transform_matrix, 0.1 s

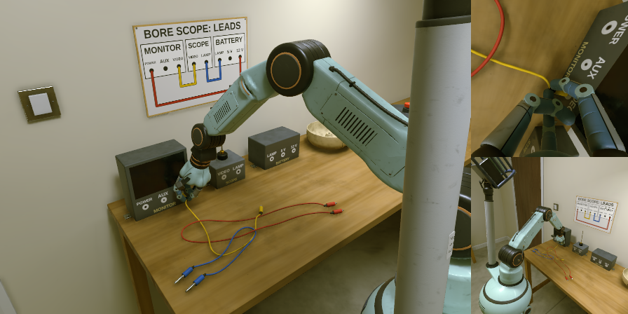R 627 189 43, 31 20 -93, 95 -5 30, 15, tips 0 28 102, 11 3 145, -6 2 143. Base. Camera -180 545 629, 74 -50 -45, -57 -82 -3
matrix: -0.018 0.952 0.307 0.627 0.979 -0.046 0.199 0.189 0.204 0.304 -0.931 0.043; gripper: 0.015; thumb: 0.000 0.028 0.102; index: 0.011 0.003 0.145; middle: -0.006 0.002 0.143
base: 0.000 0.000 0.000

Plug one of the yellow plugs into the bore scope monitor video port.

matrix: -0.018 0.952 0.306 0.626 0.979 -0.046 0.199 0.189 0.204 0.303 -0.931 0.043; gripper: 0.011; thumb: 0.000 0.028 0.100; index: -0.004 0.000 0.137; middle: 0.008 -0.002 0.134
